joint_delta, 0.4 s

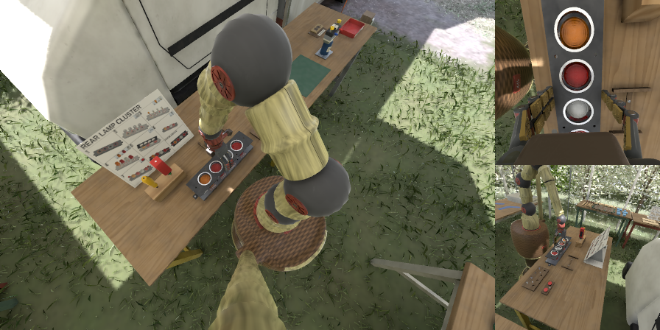R joints -6 -4 44 116 0 24 -98, 394 40 88, -1 0 -100, 97 23 -1, 99. Torso joints 270. Base. Camera 22 157 897, 31 -24 -92, -60 -80 0

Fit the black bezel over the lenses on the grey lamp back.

R498514514494490475512492 B500500500
